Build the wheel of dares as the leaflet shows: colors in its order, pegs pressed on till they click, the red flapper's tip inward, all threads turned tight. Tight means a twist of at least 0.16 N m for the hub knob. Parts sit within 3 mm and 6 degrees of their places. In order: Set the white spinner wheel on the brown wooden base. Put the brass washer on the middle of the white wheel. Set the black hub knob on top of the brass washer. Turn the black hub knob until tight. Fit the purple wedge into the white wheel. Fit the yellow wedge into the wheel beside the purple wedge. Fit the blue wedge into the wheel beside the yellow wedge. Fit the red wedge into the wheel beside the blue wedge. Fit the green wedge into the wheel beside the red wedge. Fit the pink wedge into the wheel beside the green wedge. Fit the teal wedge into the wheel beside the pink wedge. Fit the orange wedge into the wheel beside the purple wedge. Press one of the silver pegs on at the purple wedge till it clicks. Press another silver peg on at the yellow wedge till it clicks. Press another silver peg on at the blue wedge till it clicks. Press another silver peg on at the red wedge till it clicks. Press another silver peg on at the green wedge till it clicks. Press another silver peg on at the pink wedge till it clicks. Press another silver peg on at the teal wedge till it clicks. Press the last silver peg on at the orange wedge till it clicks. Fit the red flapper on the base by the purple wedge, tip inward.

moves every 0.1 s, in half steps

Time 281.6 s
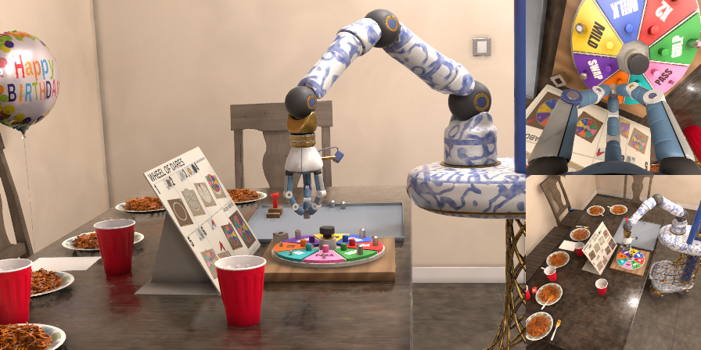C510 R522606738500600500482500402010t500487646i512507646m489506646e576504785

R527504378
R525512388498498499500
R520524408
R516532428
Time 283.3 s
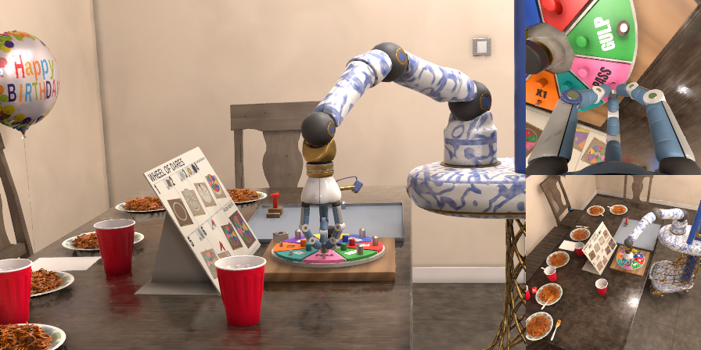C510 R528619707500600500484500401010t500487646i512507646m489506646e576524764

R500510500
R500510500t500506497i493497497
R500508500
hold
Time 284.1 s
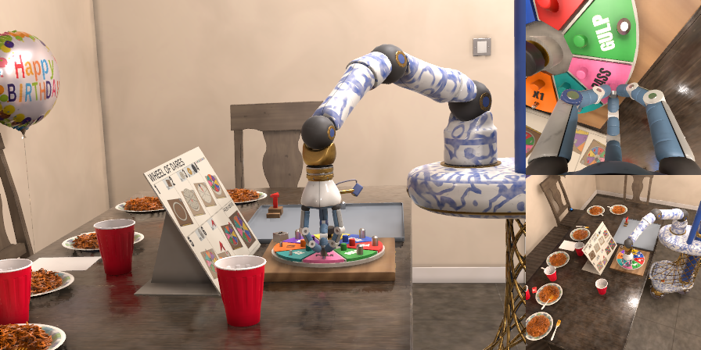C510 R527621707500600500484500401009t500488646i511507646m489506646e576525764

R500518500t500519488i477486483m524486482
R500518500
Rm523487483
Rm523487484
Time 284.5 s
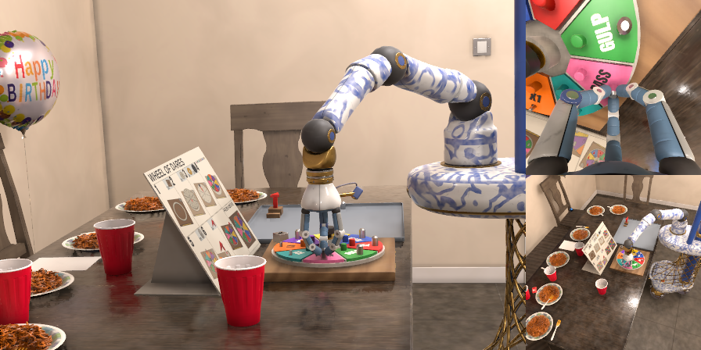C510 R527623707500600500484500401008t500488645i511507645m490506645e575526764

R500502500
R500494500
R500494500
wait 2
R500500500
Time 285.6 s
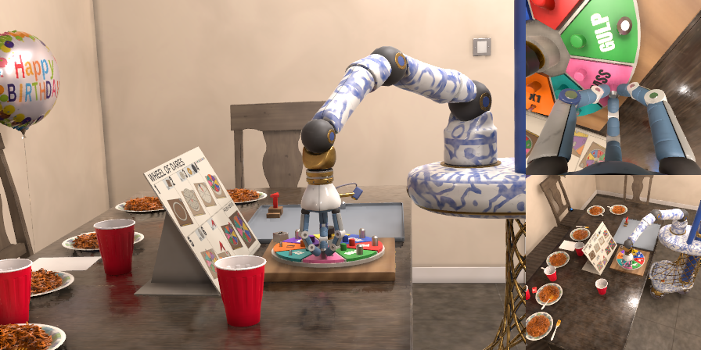C510 R527623707500600500484500401013t500486645i513508646m488507646e575526764

Rt500498500i501501500m498501500
Rt500496500i503502500m497502500
hold
Ri503501500m496502500
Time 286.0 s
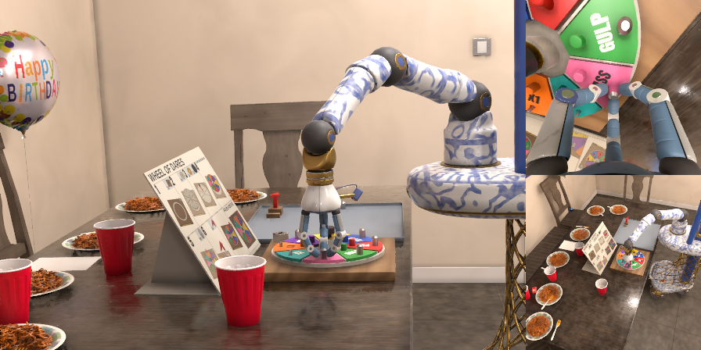C510 R527623707500600500484500401019t500482645i515509646m485509646e575526764

Rt500498501i502501501
Rt500498501i502501501
Rt500498501
Rm499501500
Ri501500500
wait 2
R502496501
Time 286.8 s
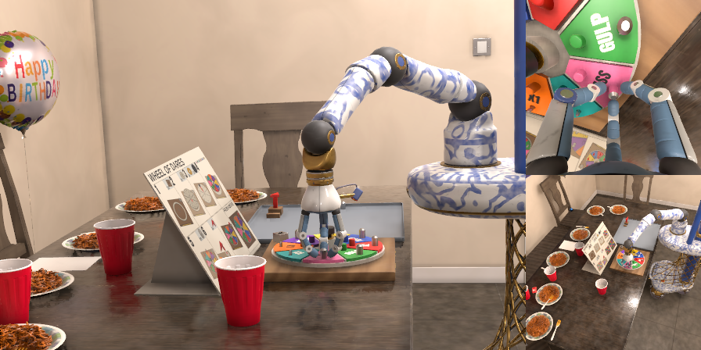C510 R527623707500600500484500401025t500480646i518510646m482510646e575526764

R502490501
R499484502
R499476502t500499500
R502462510
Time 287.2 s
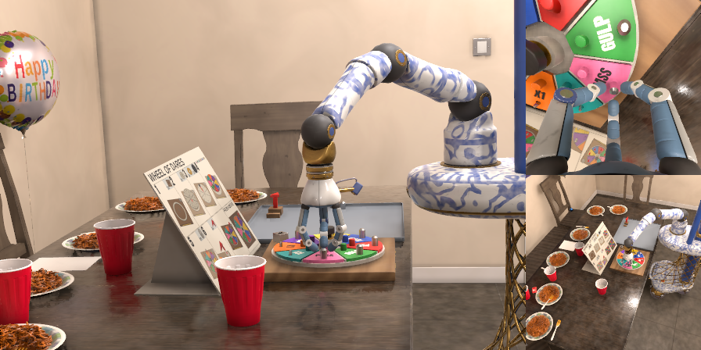C510 R527620707500600500484500401025t500479647i518510646m482511646e576524764

R504448524
R509444557
R514450588500498500500
R517464611
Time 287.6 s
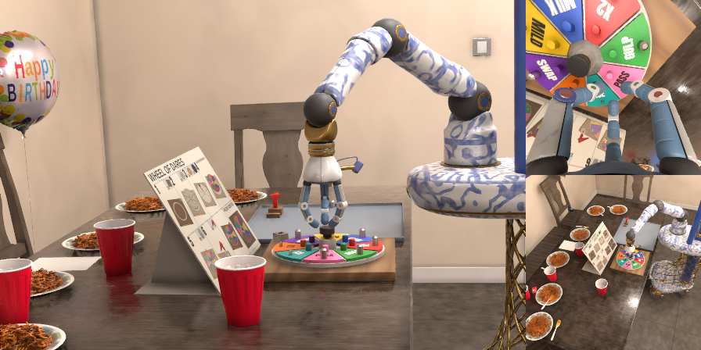C510 R530608721499600499485499401026t500479646i518510646m482511646e578509773

R519480621
R520492628
R520496628
R520498628
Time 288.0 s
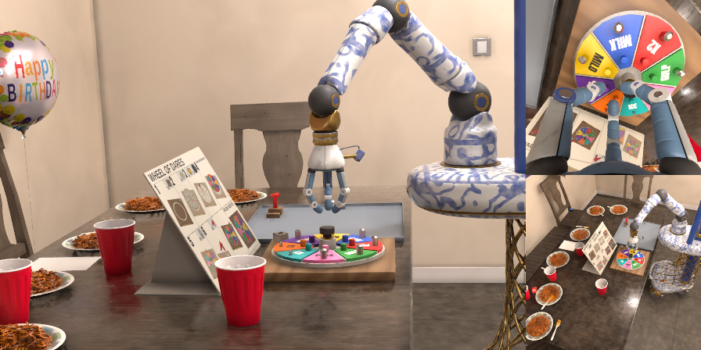C510 R534606745499600499485499401026t500479646i518510646m482511646e582494790

R520500628
R519502630
R520502628
R518500627
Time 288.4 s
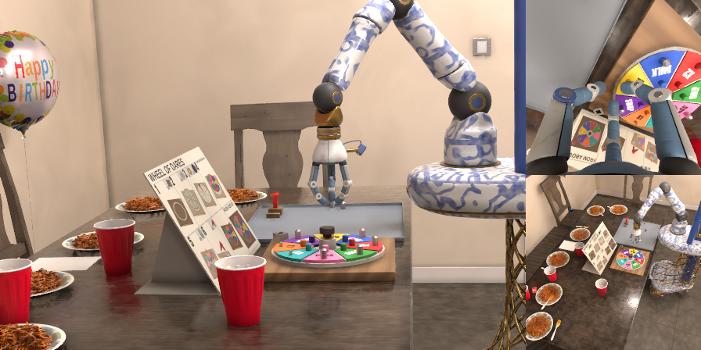C510 R539607775499600499485499401026t500479646i518510646m482511646e588486804

R518500627
R520500628
R521500626
R519500626
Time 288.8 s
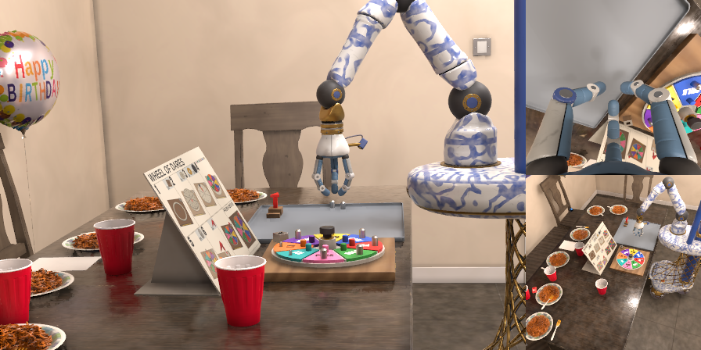C510 R544607802500600499485499401026t500479646i518510646m482511646e594482816

R518500627
R518500627
R521500626
R519498626
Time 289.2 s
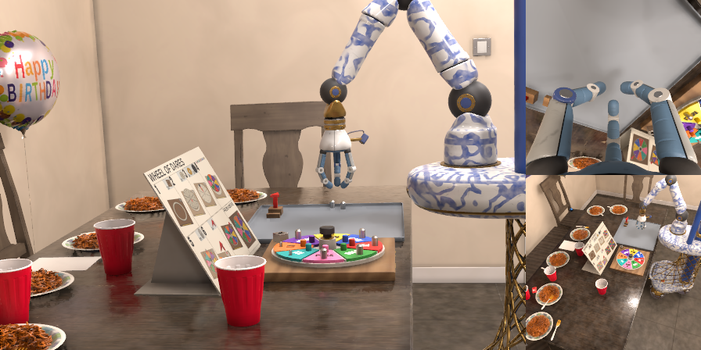C510 R549607830500600499485499401026t500479646i518510646m482511646e599480828

R519498626
R519500626
R519500626
R519502626
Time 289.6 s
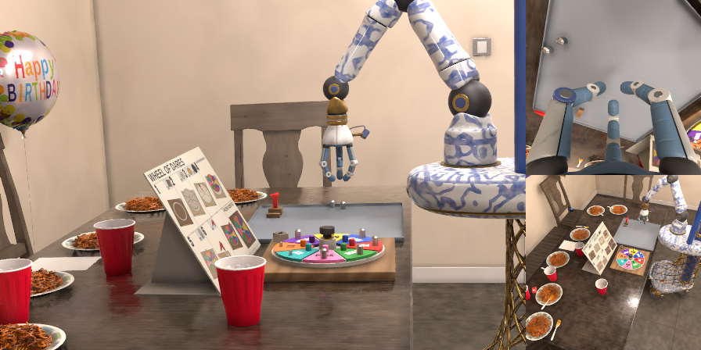C510 R553607857500600499485499401026t500479646i518510646m482511646e603481839

R518508623
R516530609504500502500
R514556590
R508566568
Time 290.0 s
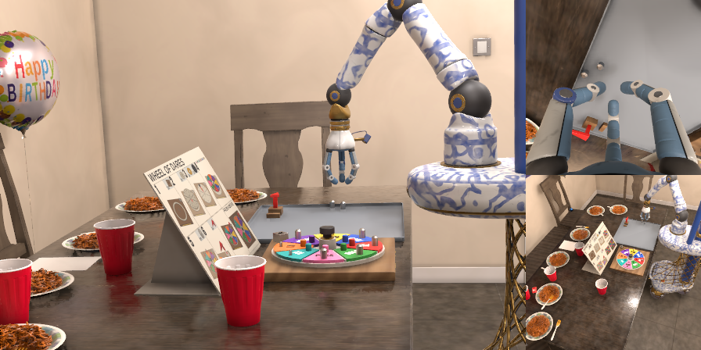C510 R557615879500600499485499401026t500479646i518510646m482511646e602487852

R506564549
R504554528
R501542516
R500522504
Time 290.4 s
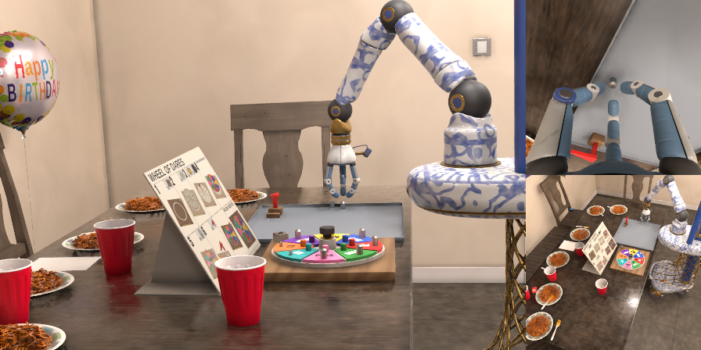C510 R558625885500600500485500401026t500479646i518510646m482511646e598495860

hold
R501500498
R500500500
R500502500t500501500i499500500m501499500
R500508500t500503499i496498499m503498499
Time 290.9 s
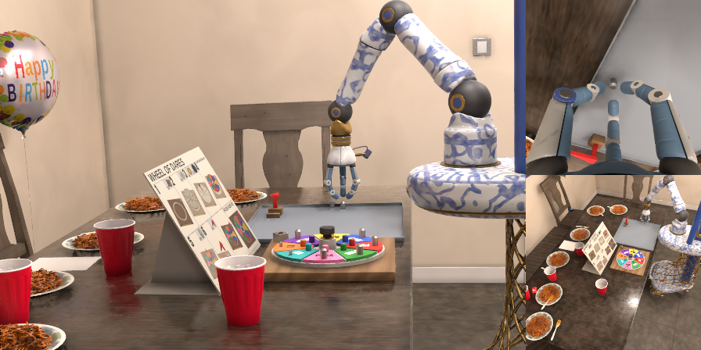C510 R558626884500600500485500401025t500479646i518510646m482510646e598496860

R498516499t500501500i499500500m501500500
R498520499t500503499i496498499m503498499
R500518500t500499501i501501501m499500501
R500516500
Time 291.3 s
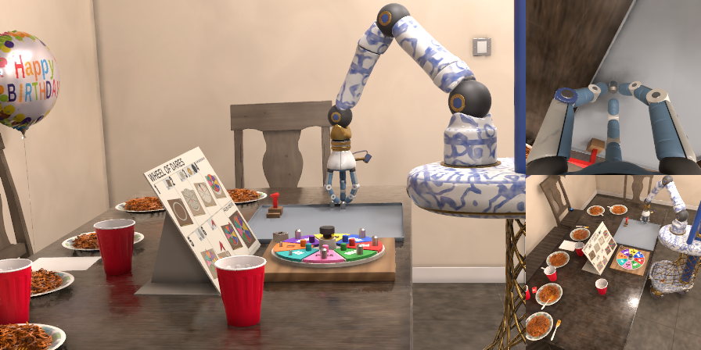C510 R558630884500600500485500401020t500481646i515509646m484509646e596498862

R500516500
R500512500
R500508500i501500500
hold
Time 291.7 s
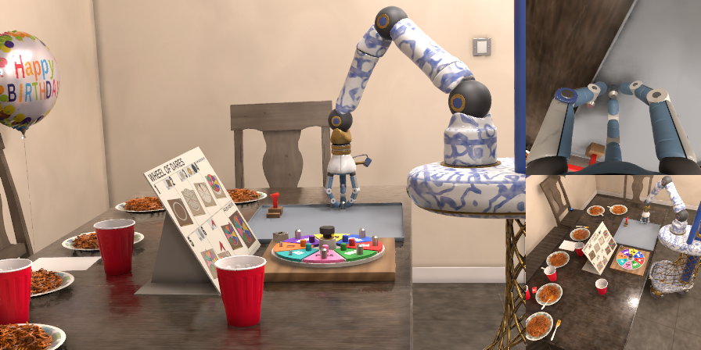C510 R558632885500600500485500401023t500480647i517510647m483509647e594500863

hold
Rt500504500i497498500m502499500
Rt500506500i495497500m504498500
Rt500506500m505498500
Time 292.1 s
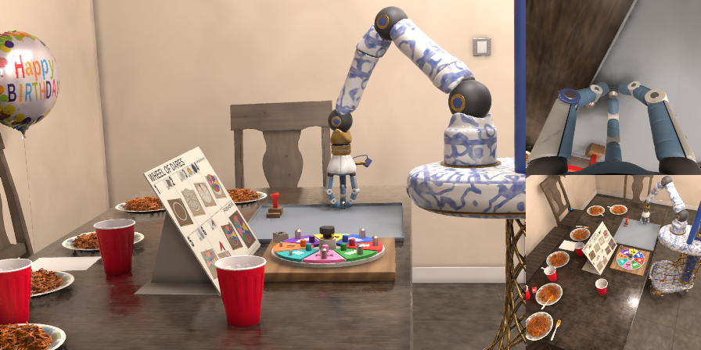C510 R558632885500600500485500401016t500484647i514508647m485508647e594500863

Rt500505500i495497500m505498500
Rt500502499i498499499m502499499
Rt500508496i491495495m508495495
Rt500512493i485491490m514491491
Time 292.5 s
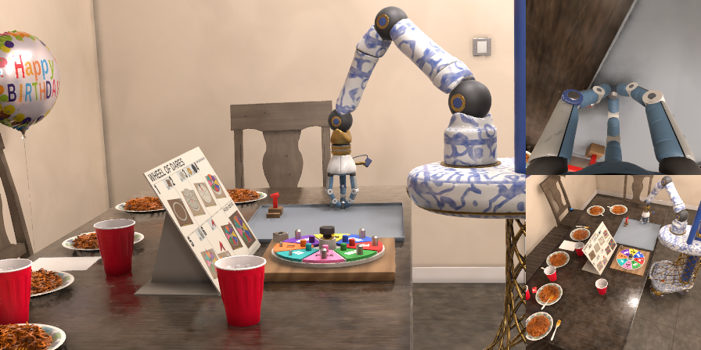C510 R558632885500600500485500401010t500487646i512507646m488507646e594500863

Rt500513493i484491490m515491491
Rt500513493i483490489m516491490
Rt500514493i482489489m518490489
Rt500514492i482489488
hold
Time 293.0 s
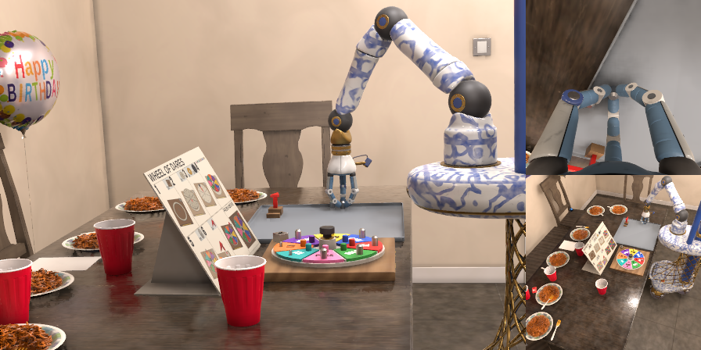C510 R558632884500600500485500401009t500488646i511506646m489507646e594500863

R500494500
R500490500
R500484500
R500478500e505486489
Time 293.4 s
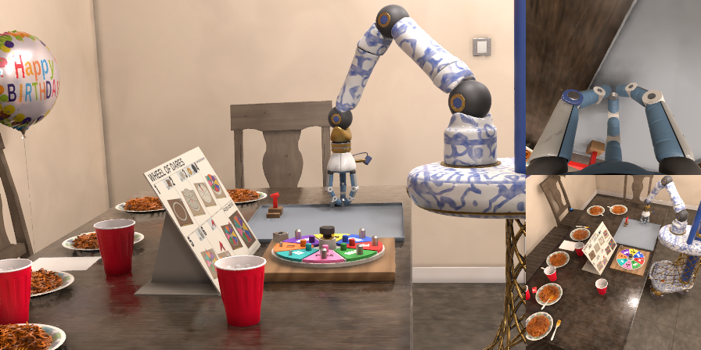C510 R558630885500600500485500401009t500488646i511506646m489507646e595499862

R499466497e510478483
R497454492
R495444478
R490440460t500515492i481488487m519489488
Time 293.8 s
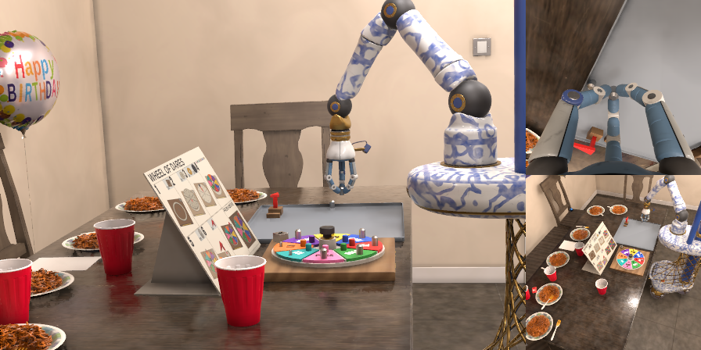C510 R557621882499600500485500401009t500488646i511506646m489507646e599492857

R485442447t500516491i479487486m520488486
R485444442t500518490i477486484m523487484
R485450447t500519489i476486482m524486483
R489460457
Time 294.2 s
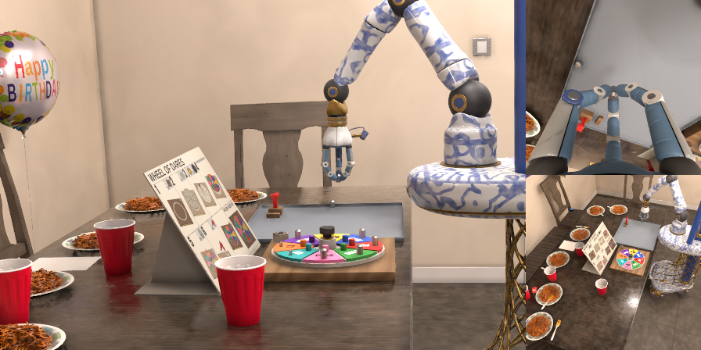C510 R554608870499600501485501401008t500488646i511506646m489506645e602485847

R494478475
R497492492498500499500
hold
R500500500
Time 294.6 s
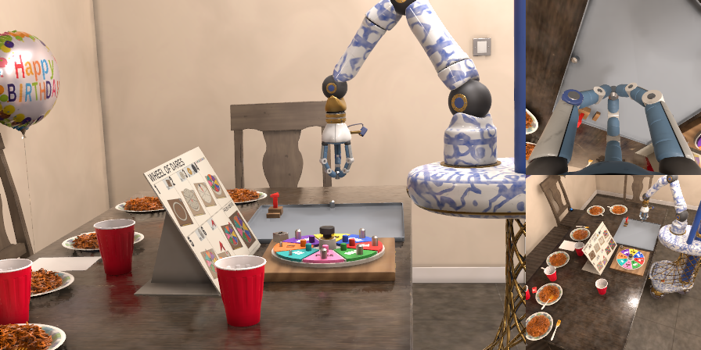C510 R553606868500600500485500401008t500488646i511506646m489506645e603483845

hold
hold
B500503500
B500513500
B500524500
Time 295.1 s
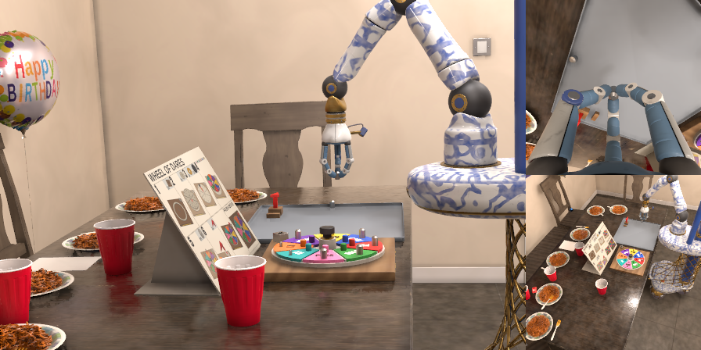C510 R553607866500600500485500401008t500488646i511506646m489506645e603483843

B500528500
B500523500
B500511500
hold
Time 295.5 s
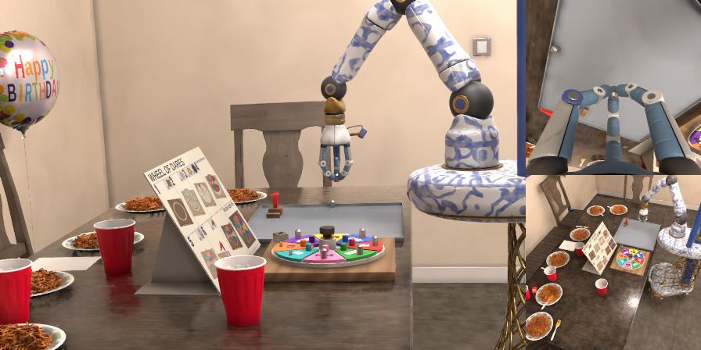C510 R551606856500600500485500401008t500488646i511506646m489506645e601483834

hold
hold
hold
hold
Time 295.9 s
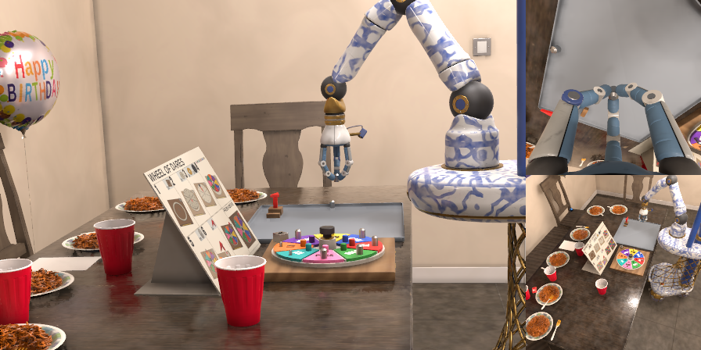C510 R551606857500600500485500401008t500488646i511506646m489506645e601483834

hold
hold
R493500477
R488500450
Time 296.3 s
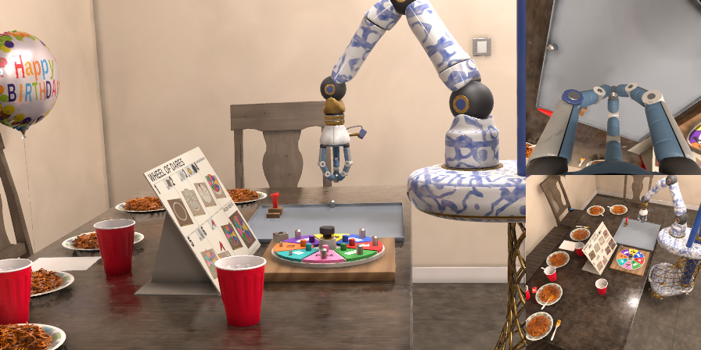C510 R551607855500600500485500401008t500488646i511506646m489506645e601483833

R480498425
R475498407
R468500393
R468500384
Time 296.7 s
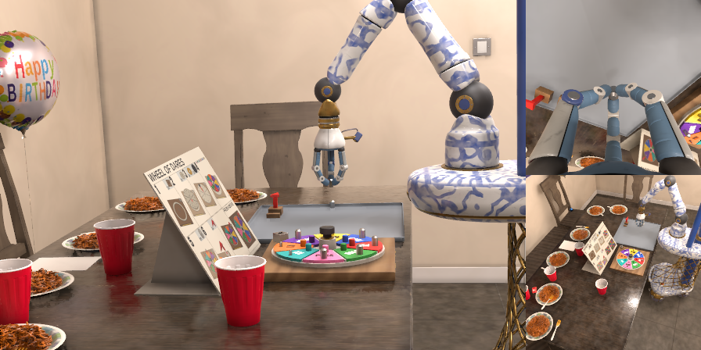C510 R544606833500600500485500401008t500488646i511506646m489506645e597482825

R468500379
R467500377
R466500378
R467500381
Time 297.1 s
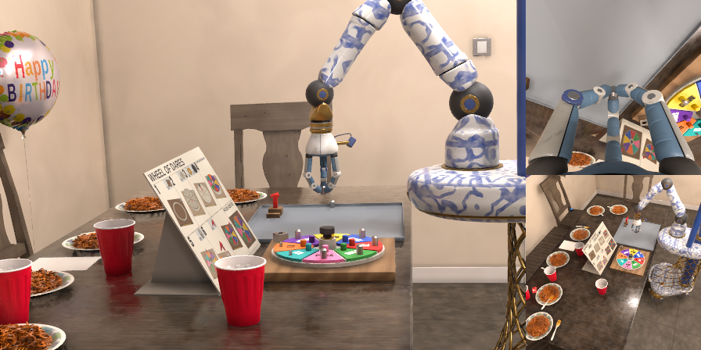C510 R536607807500600501484500401008t500488646i511506646m489506645e591483814

R468498379
R466498378
R466498378
R468500379
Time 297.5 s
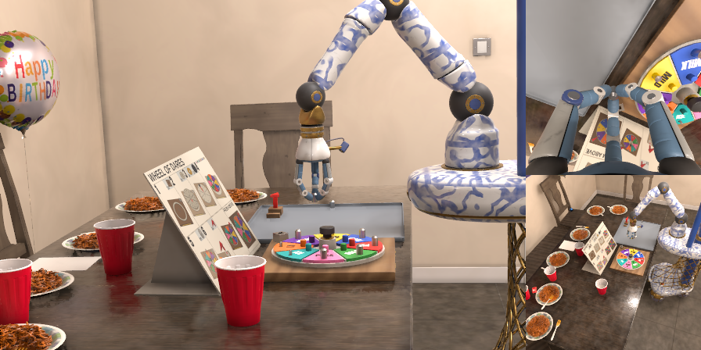C510 R529606781500600501485501401008t500488646i511506646m489506645e585486803

R467500381
R465500380
R467498381
R468498379
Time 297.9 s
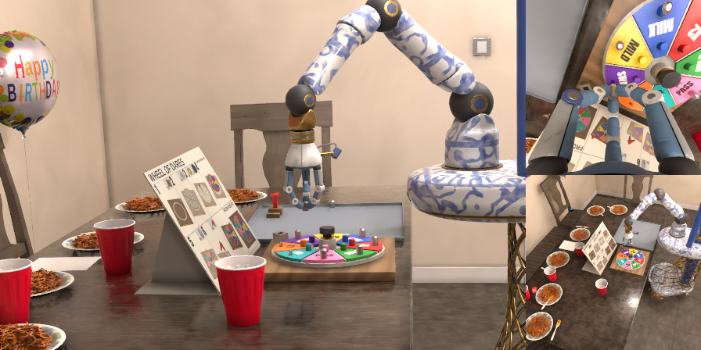C510 R521606755500600501485501401008t500488646i510506646m489506645e578494791

R466500378
R467502381
R469508386
R471518396
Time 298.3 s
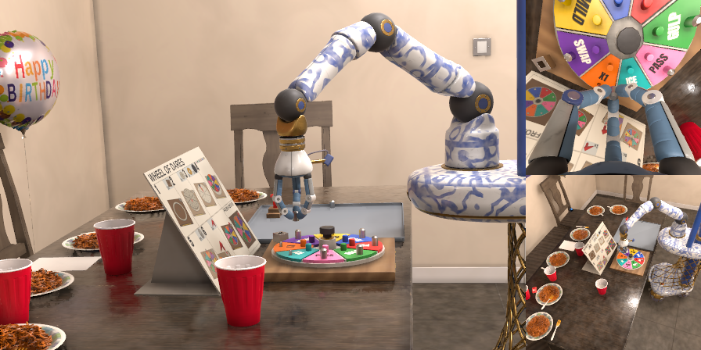C510 R514607730500600501485501401008t500488646i510506646m489506645e571506776

R475530416
R481538436
R488540464
R494536484
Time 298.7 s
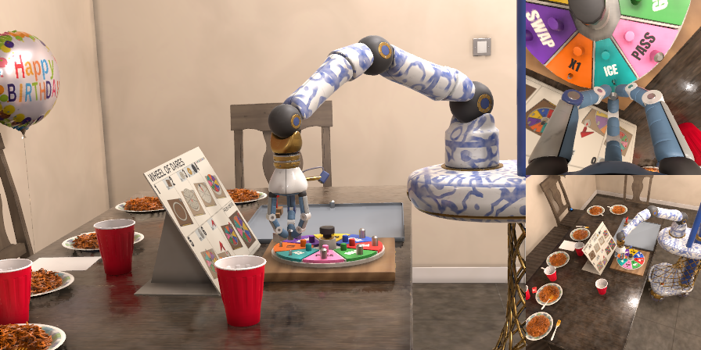C510 R510615719500600501485501401008t500488646i510506646m489506645e568519766

R497520497
hold
R499500502
hold
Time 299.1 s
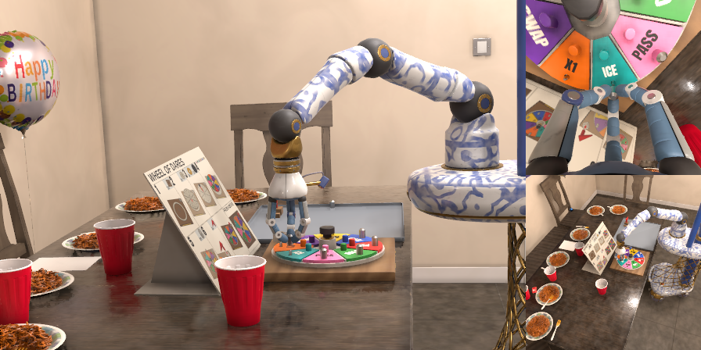C510 R510617719499600500485500401008t500488646i510506646m489506645e567521766

hold
R500504500498500499500
R500508500
R500510500
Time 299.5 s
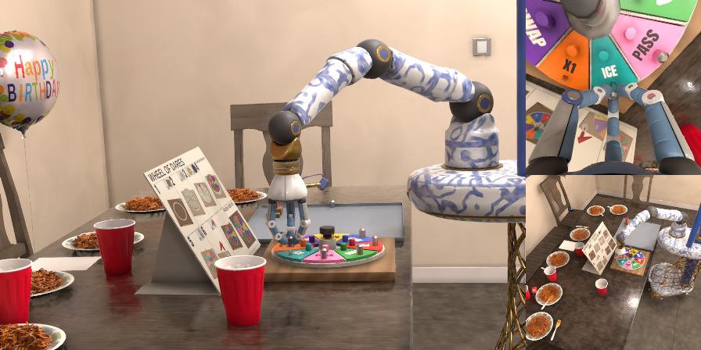C510 R510618718500600499485499401008t500488646i510506646m489506645e567521766

R500510500
R500512500
R500512500i477486483m524488483
R500512500
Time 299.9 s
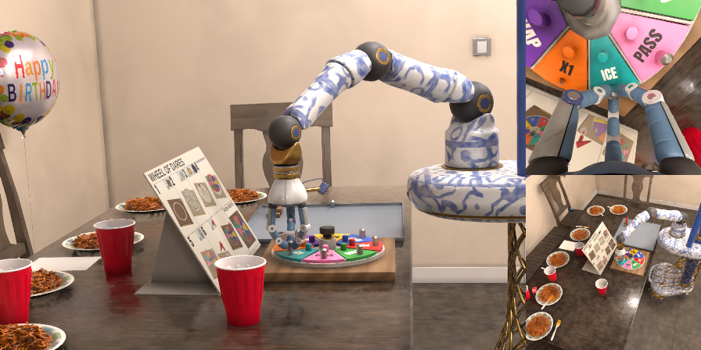C510 R510621718500600500485500401008t500488646i511506646m489507645e566523766

R500510500
R500508500
hold
hold
hold
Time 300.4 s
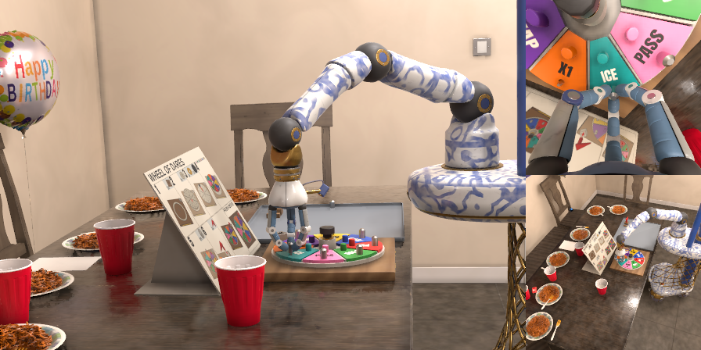C510 R510622718500600499485499401008t500488646i511506646m489507645e566523766

R500508500
R500514500
R500518500i476486482m524487483
R500518500
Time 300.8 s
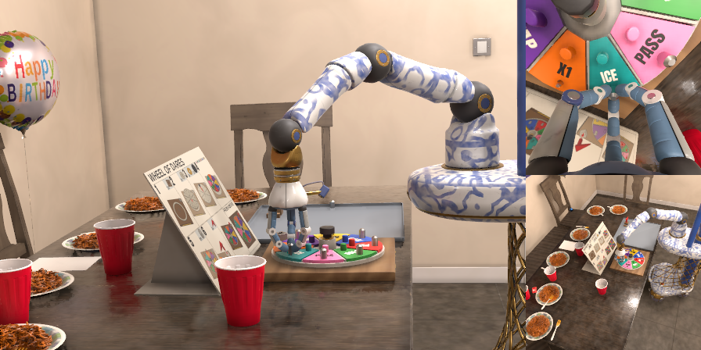C510 R510623718500600499485499401008t500488646i511506645m489507645e566524765

R500518500t499520488i475486481m524486482
R500510500
R500504500
R500498500
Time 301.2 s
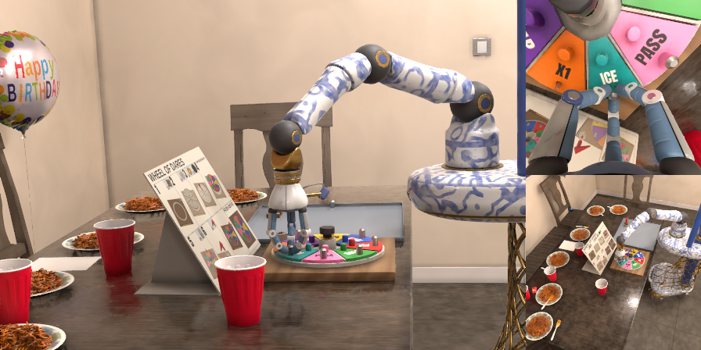C510 R510624718500600499485499401008t500488645i511506645m489506645e566524765

R500498500t499521487i474485480m525486481
R500498500
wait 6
Rt500511495i486492492m514492492
Rt500499500i499500500m501500500
R500498500i501500500m499500500
Rt500499499i501500499m499501499
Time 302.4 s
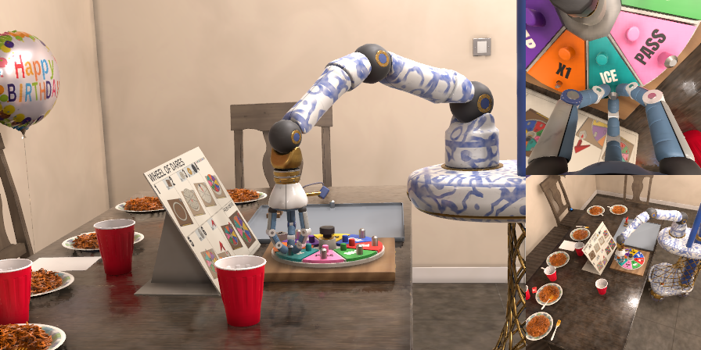C510 R510623718500600499485499401012t500486646i513507646m487507646e566524765

Rt500499499i501501499m499501499
Rt500498499i502501499m498501499
Rt500494500i505503500m495503500
Rt500495501m496502501
Rt500496501i503502501
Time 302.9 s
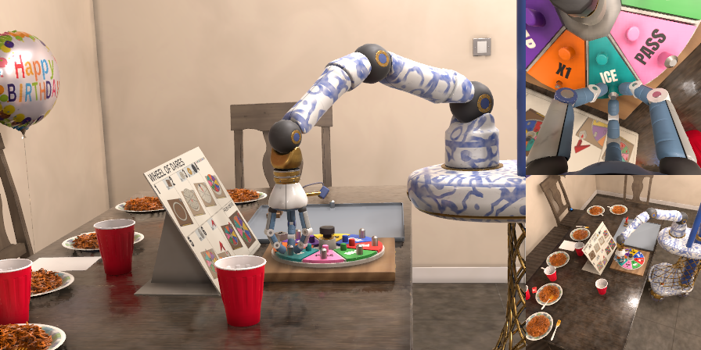C510 R510623718500600499485499401022t500481646i517509646m484510645e566524765

hold
Ri501501501m499500501
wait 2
R500494500
R500488500
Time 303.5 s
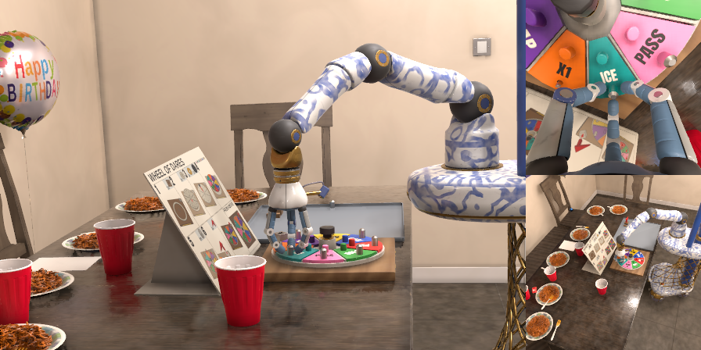C510 R510622718500600499485499401025t500479646i518510647m482510647e566524765

R500484500
R502478501t500499500m500501500
R503462508
R505448522
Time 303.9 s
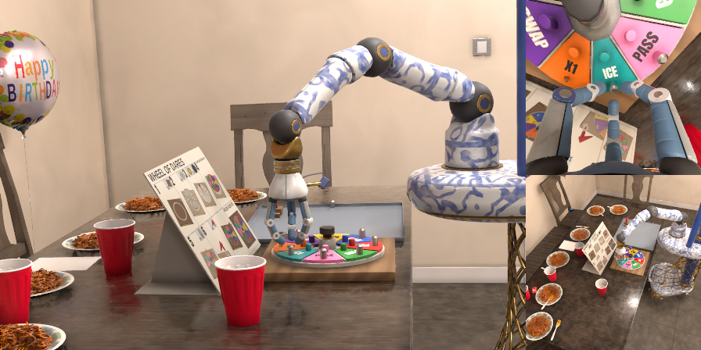C510 R510616719500600499485499401026t500479646i518510647m482511647e567520767

R510444555501502498500
R518452585501504498500
R523466608500506500500
R526478620500506500500
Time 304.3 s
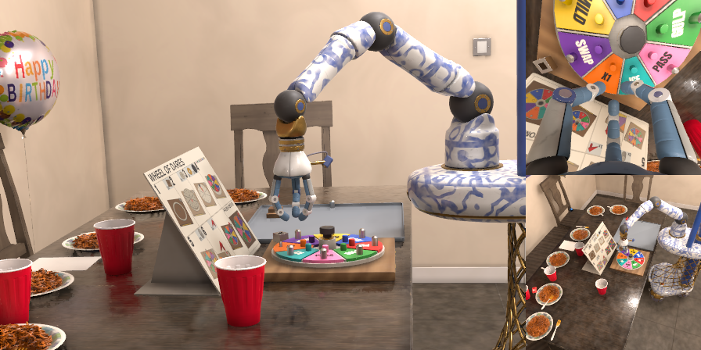C510 R515607738499600499481499402026t500478646i518510647m482511647e571505778

R526490624501508498500
R526496626502508496500
R526500624501508498500
R528500625501510498500
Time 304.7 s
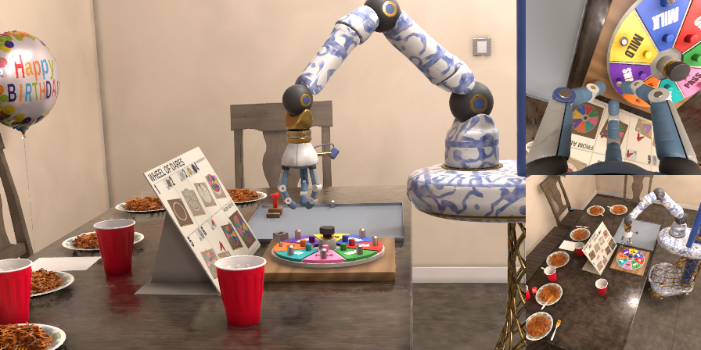C510 R521606765499600499476499403026t500478646i518510647m482511647e577494792

R526500624501510498500
R526500624501510498500
R526500624503510499500
R526500624503512499500
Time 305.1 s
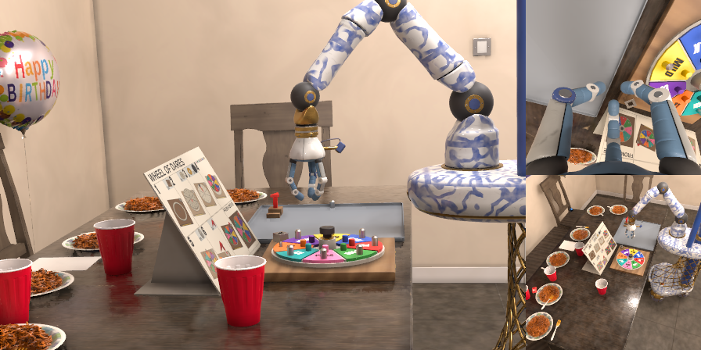C510 R526606788500600499469499405026t500478646i518510647m482511647e583487805

R527500623501512498500
R526500624501512498500
R525500624503510499500
R527500623503510499500
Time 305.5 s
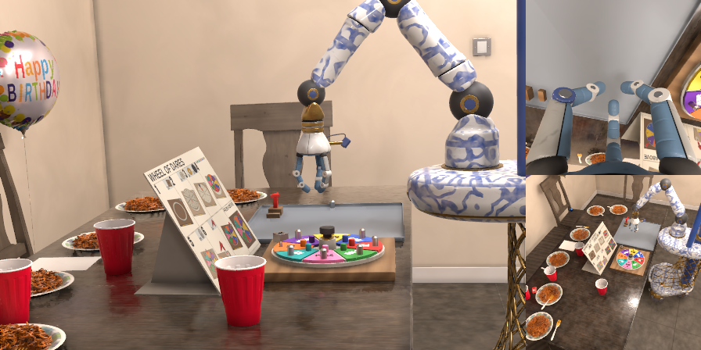C510 R533607818500600500461500408026t500478646i518510647m482511647e589485816

R527500623500512500500
R526500624500512500500
R525500624502510501500
R526500624503510499500
